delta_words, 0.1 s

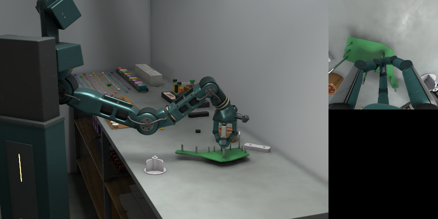R 231 640 1777, 0 100 0, -95 0 -31, 1, tips 0 -7 151, 9 5 152, -8 5 151. Base. Camera 1526, 0 27 96, 100 0 0

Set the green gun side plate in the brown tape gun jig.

R left 1 up 9 away 7 ccw 3 open 32t500524483i467481471m533483471 B500500500
